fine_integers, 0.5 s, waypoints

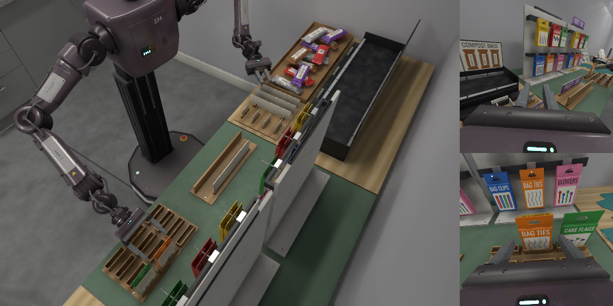R 629 -461 104, 89 17 -42, 19 -98 0, 90. L 434 325 179, 86 -50 -6, -50 -87 0, 26. Base. Camera 1084 -567 1153, -41 42 -81, 72 69 0
62915,-46103,10390,-25570,-2368,-16270,8999,43374,32461,17906,19903,-5366,18773,2573,0,0,0

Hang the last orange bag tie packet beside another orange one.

65852,-45435,8810,-25573,-2367,-16280,8999,43407,32468,17893,19899,-5364,18776,2573,3,7,1
